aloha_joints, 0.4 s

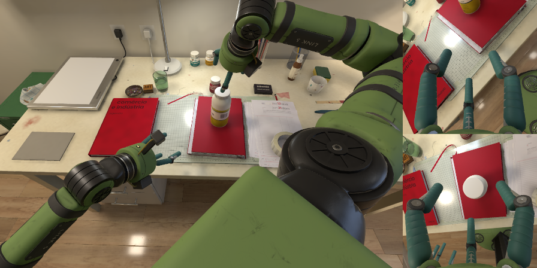R joints 76 95 -62 131 -106 90 64, 396 -434 267, 40 -27 -88, -49 -87 4, 89. L joints 49 17 -74 115 -135 53 16, 382 -174 148, 19 -80 -58, -96 -27 5, 66. Torso joints 694. Camera 104 -51 604, 43 -41 -80, -69 -73 0
[0.861, 0.305, -1.283, 2.011, -2.363, 0.922, 0.278, 0.65, 1.328, 1.663, -1.081, 2.293, -1.857, 1.568, 1.109, 0.87, 0.694]

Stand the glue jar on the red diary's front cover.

done
